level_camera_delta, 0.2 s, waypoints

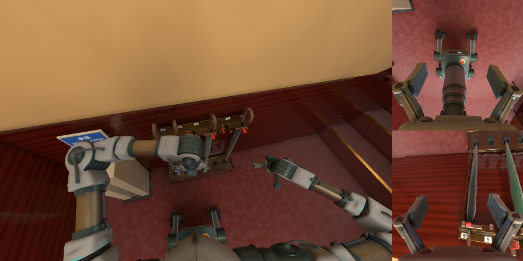R 376 714 256, 12 89 44, -98 17 -9, 96. L -19 561 165, 0 100 0, 100 0 10, 96. Base. Head -6 56. Camera 1447, 0 83 55, 100 0 0

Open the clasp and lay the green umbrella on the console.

R483514534519491493500 L500500500500500500500 B500500500
